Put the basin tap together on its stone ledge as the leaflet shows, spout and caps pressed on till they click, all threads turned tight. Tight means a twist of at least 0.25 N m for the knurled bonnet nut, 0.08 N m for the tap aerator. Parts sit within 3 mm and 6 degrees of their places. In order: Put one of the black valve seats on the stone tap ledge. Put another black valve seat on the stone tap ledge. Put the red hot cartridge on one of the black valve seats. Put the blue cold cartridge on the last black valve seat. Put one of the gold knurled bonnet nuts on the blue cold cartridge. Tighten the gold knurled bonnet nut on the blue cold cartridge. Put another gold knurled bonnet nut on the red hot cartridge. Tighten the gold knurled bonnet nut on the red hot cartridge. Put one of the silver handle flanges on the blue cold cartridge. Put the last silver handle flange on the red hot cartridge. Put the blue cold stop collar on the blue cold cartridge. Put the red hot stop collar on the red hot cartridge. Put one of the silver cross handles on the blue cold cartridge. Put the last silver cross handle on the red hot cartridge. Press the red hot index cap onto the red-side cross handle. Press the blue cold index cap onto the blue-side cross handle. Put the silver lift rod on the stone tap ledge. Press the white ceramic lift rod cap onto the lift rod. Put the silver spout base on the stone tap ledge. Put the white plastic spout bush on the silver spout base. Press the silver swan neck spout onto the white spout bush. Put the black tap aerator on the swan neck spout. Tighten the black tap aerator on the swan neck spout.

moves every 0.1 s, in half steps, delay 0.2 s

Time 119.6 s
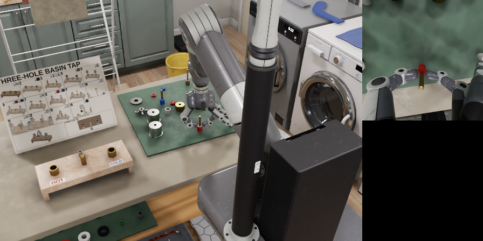C538 R515759567500600500599500514014t500478659i530625657m500516661r470623659e511619497

Rt500507495i500494505m500487492r500496503
Rt500511494i500492507m500483490r500493506
Ri500492506r500494505
Rt500512494i500492506m500482491r500495504
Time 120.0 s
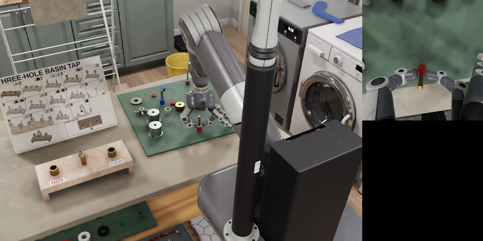C538 R515759567500600500599500514014t500478658i530620661m500515660r470616665e511619497

Ri500492506r500495503
Ri500492505r500496503
Ri500492505r500498501
hold
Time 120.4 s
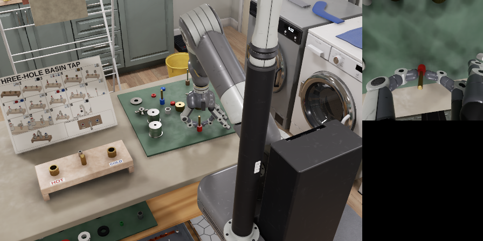C538 R515759567500600500599500514014t500478659i530610668m500515661r470607671e511619497

R496494497i500493504m500482489r500501499
R489480492500496500500
R470466482500490500500i500494503
R440460468500484500500
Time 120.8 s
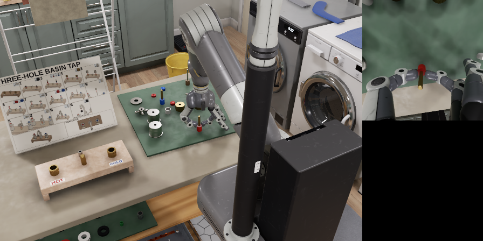C538 R515758566500600500599500514014t500478659i530603673m500515661r470604673e511619497

R418462457499478498500i500497501
R408470451499476498500i500497501
R405476449500474500500i500496501
R405476449500474500500
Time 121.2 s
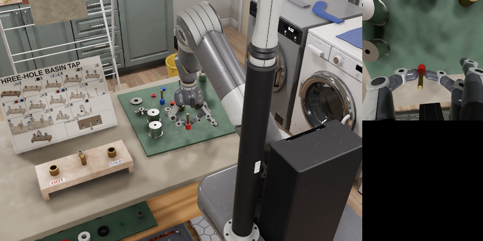C538 R498749557500600500595500530013t500478659i530597675m500515661r470603673e509613485

R405476449498474501500
R405476449498474501500
R404476451500474500500
R405476449500474500500
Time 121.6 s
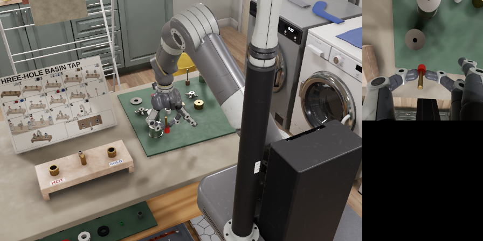C538 R477744546500600500587500549013t500478659i530594676m500515661r470603673e506611476

R405476449498472501500
R405476449498474501500
R406476450500474500500
R405476449500474500500
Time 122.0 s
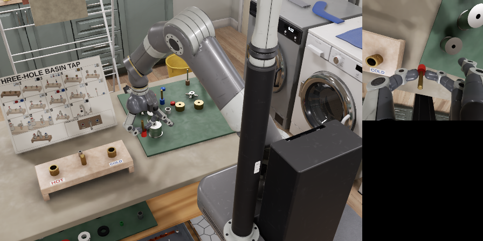C538 R456738534500600500576500565013t500478659i530594676m500515661r470603673e502611469

R405476449498474501500
R405480449498474501500
R406484450500474500500
R404484447501472502500
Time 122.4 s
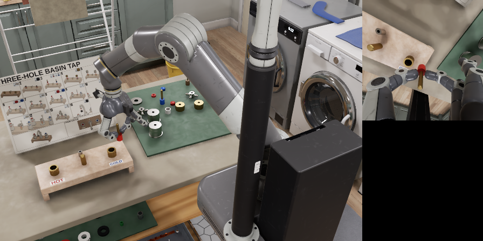C538 R435733522501600500561500579013t500478659i530594676m500515661r470603673e497613464

R404486447499472503500
R405488449498474501500
R403494450500474500500
R402500448500474500500
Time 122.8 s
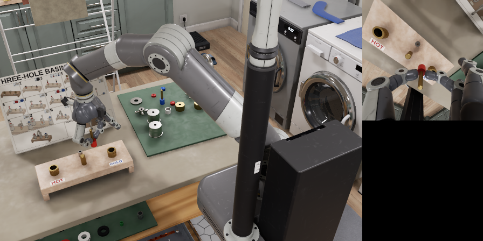C538 R413730510500600500543500590013t500478659i530594676m500515661r470603673e489620462

R405506449499474503500
R408510449499474503500
R427514460501480502500
R451518472501486502500
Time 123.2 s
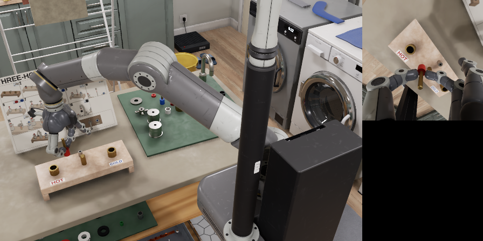C538 R392731499501600500524500597013t500478659i530594676m500515661r470603673e478632460

R476516488499492503500
R492506498
hold
hold
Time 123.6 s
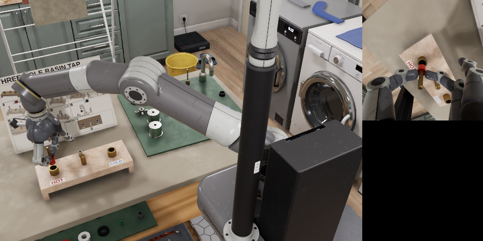C538 R385734495500600500517500599013t500478659i530594676m500515661r470603673e474638460

hold
R501500502
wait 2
R499508503497500499500
R497518504496500500500
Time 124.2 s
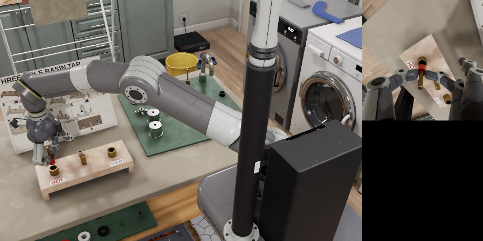C538 R385734495500600500517500599013t500478659i530594676m500515661r470603673e474638460

R497522504
R498520501
R500520500
R500520500
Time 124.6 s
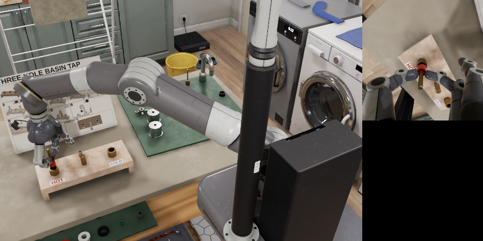C538 R385738495500600498517502599013t500478659i530594676m500515661r470603673e473640462

R500518500
R502514499
R502508499
hold
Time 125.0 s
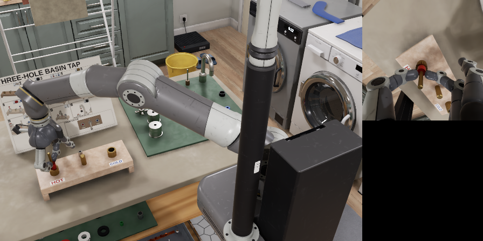C538 R385742495500600498517502599013t500478659i530594676m500515661r470603673e472642462

R501500502
hold
hold
R500500500t500509495m500487493r500504498
Rt500503498m500495498r500501499
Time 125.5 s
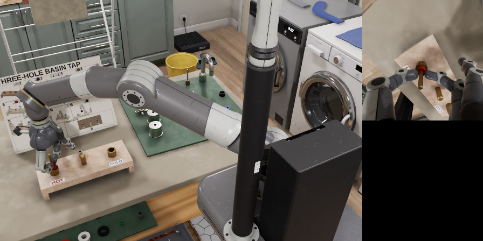C538 R385743495500600498517502599013t500478659i530594676m500515661r470603673e472642462

Rt500499500m500501500r500499500
Rt500498500m500502500r500499501
Rt500496500m500504500r500496502
Rt500495500i500502499m500506500r500498501
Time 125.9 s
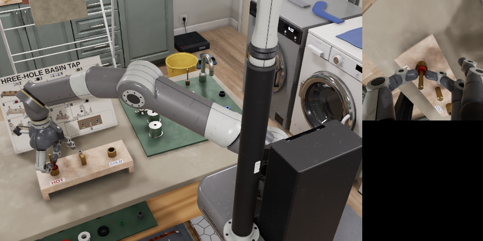C538 R385743495500600498517502599015t500478659i530594676m500515661r470603673e472642462

Rt500499500i500514493r500512492
Ri500517491r500516489
Rt500502499i500520488m500501499r500518487
Ri500514490r500511491
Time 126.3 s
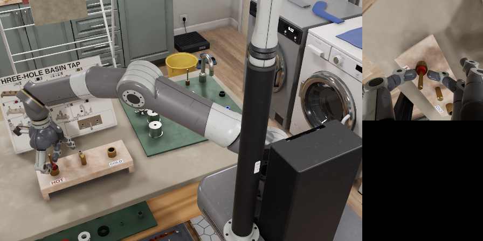C538 R385743495500600498517502599023t500474658i530602672m500521661r470608670e472642462

Ri500512491r500508493
Rt500501500i500508494r500505496
Ri500506496
R500496500
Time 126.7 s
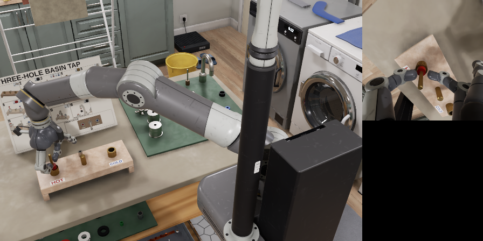C538 R385743495500600498517502599022t500476658i530622659m500521660r470623658e472642462

R500484500
R501466502t500498500m500502500
R505436504i500502498
R511418512m500502500
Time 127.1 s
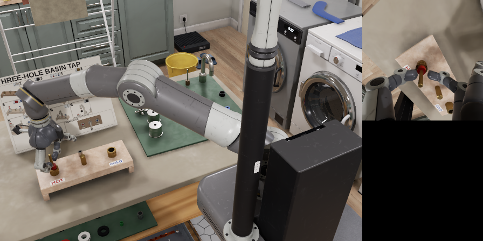C538 R385739495500600498517502599022t500476658i530623659m500521660r470624657e473641462

R527428533
R541454555499498498500
R555482573499496498500
R562500583500496500500
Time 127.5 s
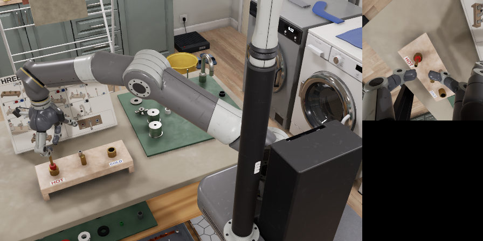C538 R390725503499600498516502599025t500475658i530623659m500523660r470624657e478633464

R566508585500496500500
R566508585
R566510585502496499500
R566510585
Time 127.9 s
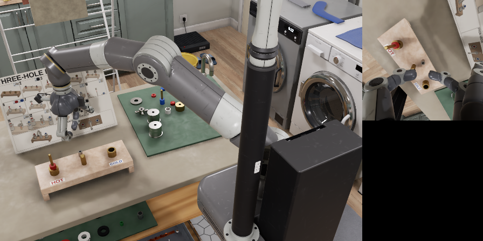C538 R404726521499600498513502599025t500475658i530623659m500523660r470624657e484628472

R566510585500498500500
R564508586500496500500
R564508586
R566508585502498499500
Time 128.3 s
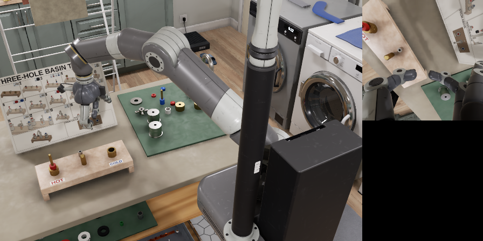C538 R418728540499600498510502599025t500475658i530623659m500523660r470624657e490627481

R566510585502496499500
R566510585
R564510586500496500500
R564508586
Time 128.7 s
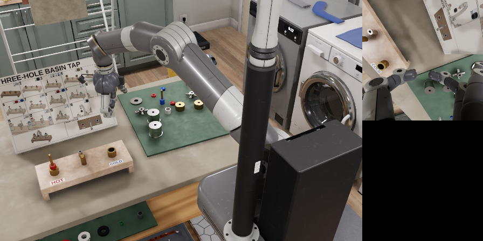C538 R432730560500600499508501600025t500475658i530623659m500523660r470624657e494628491

R564508586502498499500
R566510585502496499500
R565510583
R565508583500498500500
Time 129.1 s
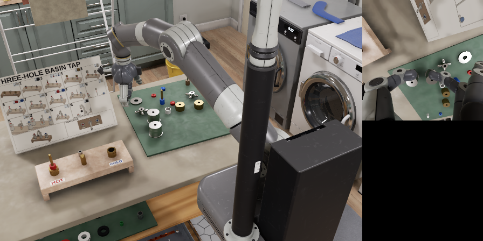C538 R446732579500600499505501600025t500475658i530623659m500523660r470624657e499633502

R563508584503496501500
R564510586503496501500
R566510585
R565512583500496500500
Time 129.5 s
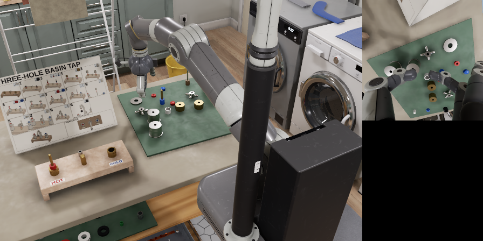C538 R460734598500600499502501600025t500475658i530623659m500523660r470624657e505641513

R555518575
R546524562503498501500
R527530538
R510530515
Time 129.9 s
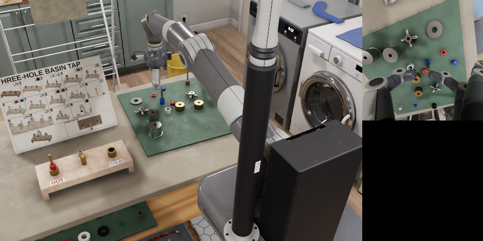C538 R473738615500600499500501600025t500475658i530623659m500523660r470624657e511655525

R501520502
hold
R500498500
hold
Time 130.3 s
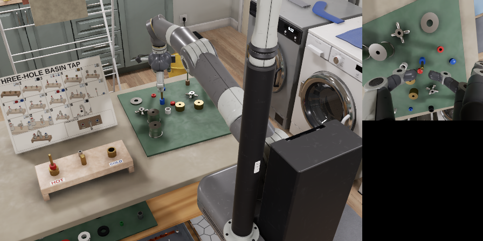C538 R474742616500600500500500600025t500475658i530623659m500523660r470624657e512658526

hold
hold
R500500500
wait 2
R500510500
R500522500
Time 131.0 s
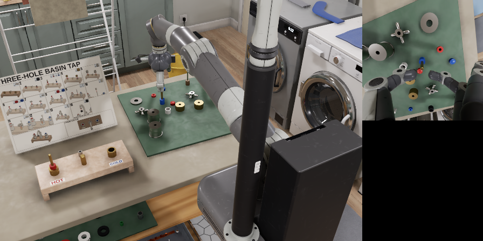C538 R474742617500600500500500600025t500475658i530623659m500523660r470624657e512658526

R500542500
R500554500
R500554500
R500544500500500500500
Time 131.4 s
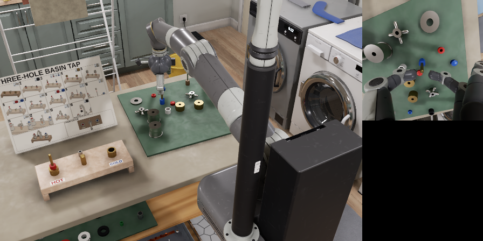C538 R474749616500600500500500600025t500475658i530623659m500523660r470624657e511661527

R500532500
R500522500
R500510500
hold
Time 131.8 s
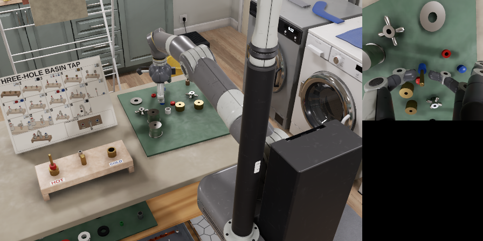C538 R474758616500600500500500600025t500475658i530623659m500523660r470624657e511665528

hold
Rt500505500i500502498m500496500
Rt500506500m500495500
Rm500495500
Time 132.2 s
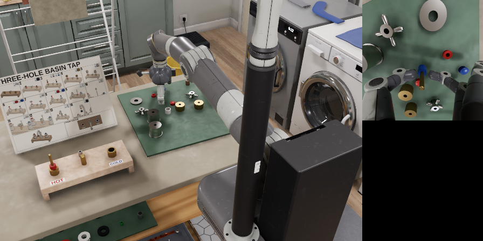C538 R474759616500600500500500600024t500475658i530623659m500523660r470624657e511665528

Rt500504500m500495500
Rm500495500
Rt500498500m500499500
Rt500502498i500501499m500494497r500499501
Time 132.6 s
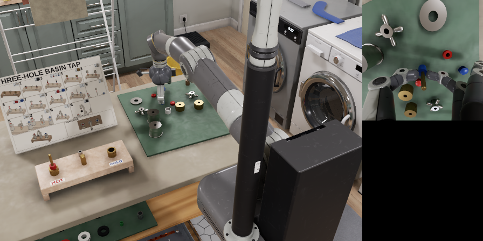C538 R474759616500600500500500600015t500480658i530622659m500518660r470624657e511665528

Rt500506495i500497502m500488493r500495504
Rt500510494i500494505m500484490r500491507
Ri500492506m500484491r500492506
Rt500511494i500494504m500483490r500492506
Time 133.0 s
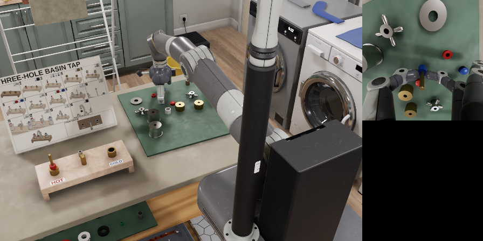C538 R474759616500600500500500600014t500479658i530616664m500517660r470619662e511665528

Ri500496503m500483491r500492505
Ri500499500r500492505
R500498500i500501499r500492505
R498486492r500492505
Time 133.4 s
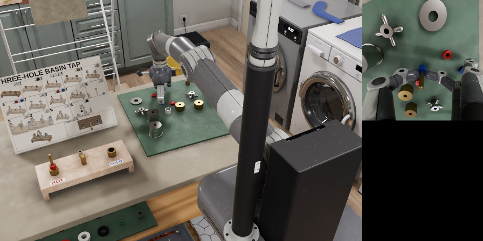C538 R474759616500600500500500600014t500479658i530607671m500516660r470609668e511665528

R492472481i500495503r500492505
R482454457r500491504
R472444434
R465440421i500497501r500495502
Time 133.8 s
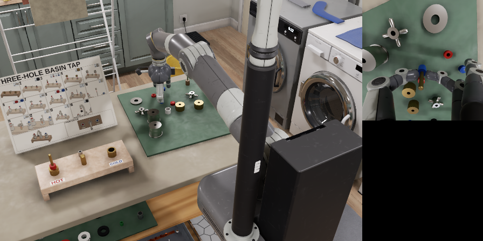C538 R472753612500600500500500600014t500479658i530604672m500516660r470600674e509656524

R464444415
R463456409i500498501
R460468403i500496502e478434433
R457480403
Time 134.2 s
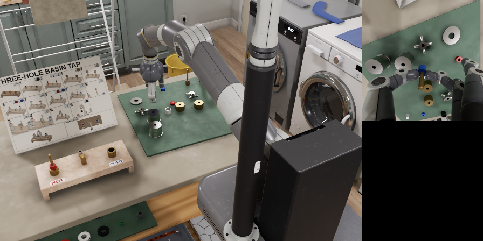C538 R464742593499600501500499600014t500479658i530601674m500516660r470595676e506636511

R457486403
R459488402i500497501
R458488400
R458488400
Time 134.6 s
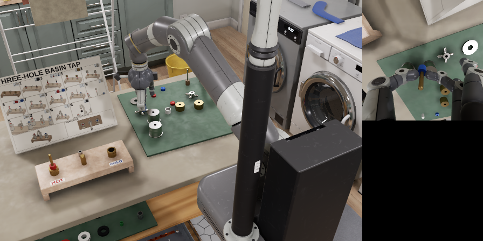C538 R455738571499600500500500600014t500479658i530597676m500516660r470595676e503624496

R457488403
R457488403
R458488400
R458486400
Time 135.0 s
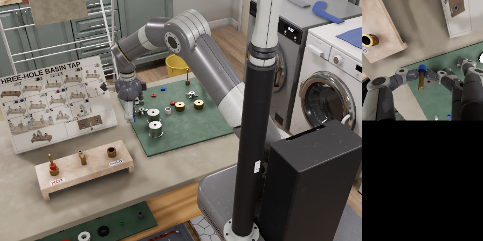C538 R446735549500600500500500600014t500479658i530595676m500516660r470595676e502617484

R459488402
R459490406
R460492412
R472502434
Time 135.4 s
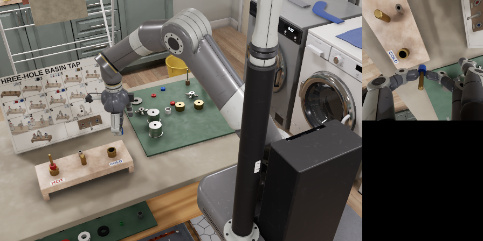C538 R437733527500600500500500600014t500479658i530595676m500516660r470595676e501612472

R484510461
R493508483
hold
hold
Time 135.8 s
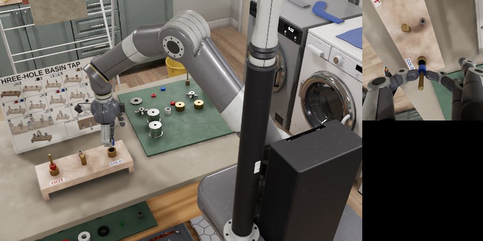C538 R433734517500600500500500600014t500479658i530595676m500516660r470595676e500611468

hold
hold
hold
R500500500
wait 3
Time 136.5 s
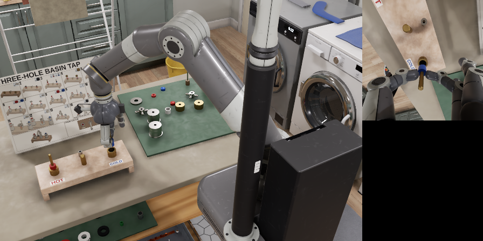C538 R433734517500600500500500600014t500479658i530595676m500516660r470595676e500612468

R498508501497500499500
R495518503495500498500
R496522505495500498500
R499522503
R501520502
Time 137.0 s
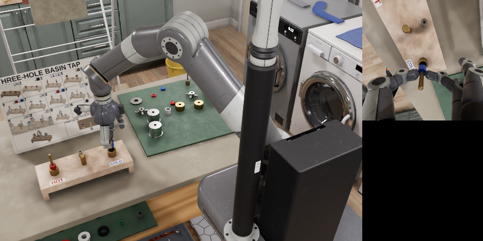C538 R432737517501600497500503600014t500479658i530595676m500516660r470595676e498614470

R502520499
R500518500
R500516500
hold
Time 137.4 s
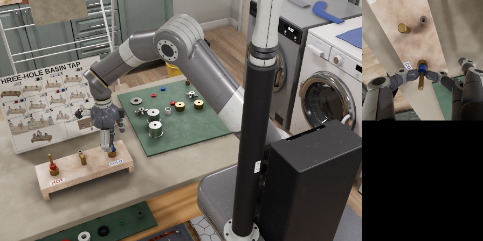C538 R432741517501600497500503600014t500479658i530595676m500516660r470595676e496616471

hold
hold
Rt500509495i500499500m500487494
R500500500t500503498i500499500m500495498
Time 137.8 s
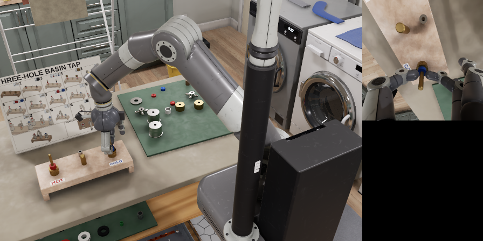C538 R432743517501600497500503600014t500479658i530595676m500516660r470595676e496616472

Rt500499500i500501500m500501500
Rt500497500i500501500m500502500
Rt500496500m500504500
Rt500496500i500505498m500505500r500505497
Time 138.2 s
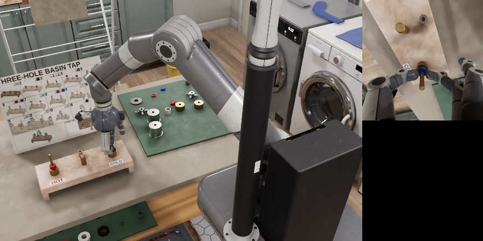C538 R432743517501600497500503600015t500479658i530596676m500517660r470595676e496616472

Ri500517491r500516492
Rt500499500i500517490r500517491
Ri500514490r500519488
Ri500511492r500514489
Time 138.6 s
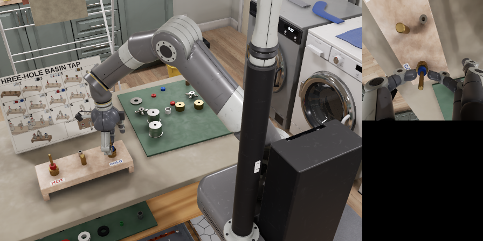C538 R432743517501600497500503600023t500475658i530609669m500522660r470608670e496616472

Ri500512491r500511491
Rt500501500r500507494
Ri500504496
hold
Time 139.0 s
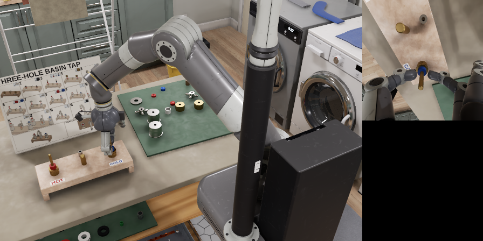C538 R432743517501600497500503600023t500475658i530623659m500522660r470623658e496616472

R500490500i500503497
R500476500i500503497
R500456500i500503497
R500440500i500503497
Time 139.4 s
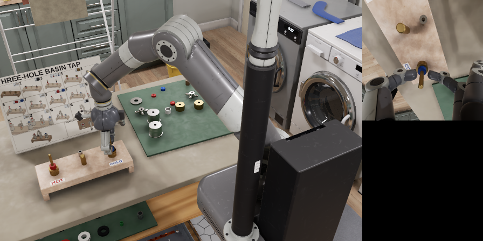C538 R432740517501600497500503600023t500476658i530621660m500522660r470624657e497615471

R502432499i500503497
R500434500i500503497
R500450500
R501472502i500503497
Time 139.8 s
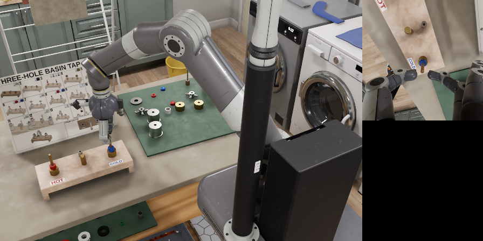C538 R432726517500600497500503600023t500476658i530619662m500522660r470624657e502610468

R501488502i500506495
hold
Ri500505496
R500500500i500503497
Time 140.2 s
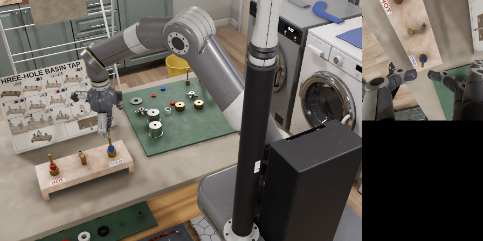C538 R432723517501600497500503600023t500476658i530622660m500522660r470624657e503609468

Rm500501500
Rt500492508i500497503m500508507r500496504
Rt500474518i500486511m500529518r500485511
Rt500448520i500475517m500546519r500474518
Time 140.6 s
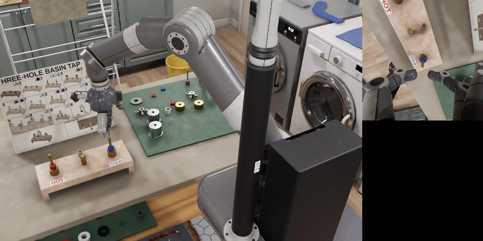C538 R432723517501600497500503600023t500476658i530624658m500522661r470624657e503609468

Rt500446511i500475515m500553510r500471516
Rt500456500i500479510r500480510
Rt500475496
Rm500511497
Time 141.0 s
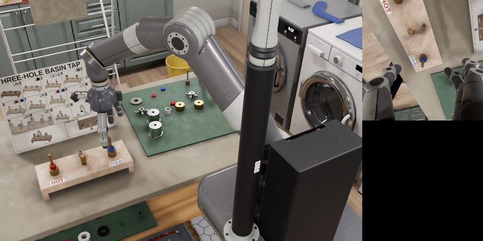C538 R432723517501600497500503600137t500420679i530596676m500580680r470594676e503609468

Rt500495499m500507498
Rm500505499
R504500503
R506502508
